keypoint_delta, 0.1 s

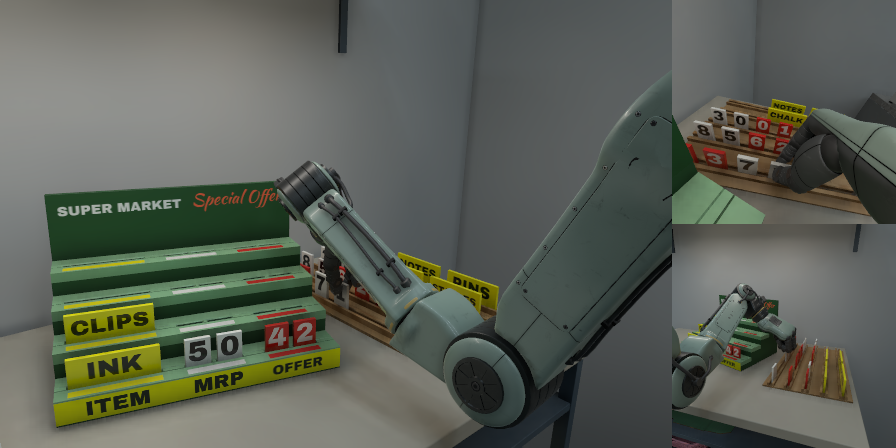R 23 360 895, -18 92 36, 87 -3 50, 0, tips 19 44 149, 22 65 151, 8 52 89, -13 48 79. Base. Camera 416, 1 27 96, 100 -3 0

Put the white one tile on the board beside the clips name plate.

R500499500t502515494i503485493m500500496r500500496 B500500500
